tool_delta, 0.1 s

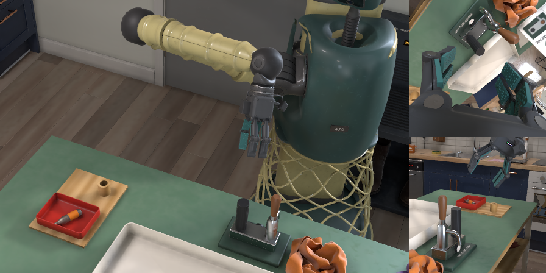R 171 1200 1320, -11 85 -51, 18 -49 -85, 81. Camera 2323, 2 66 75, 100 -4 0

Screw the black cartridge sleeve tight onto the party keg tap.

done
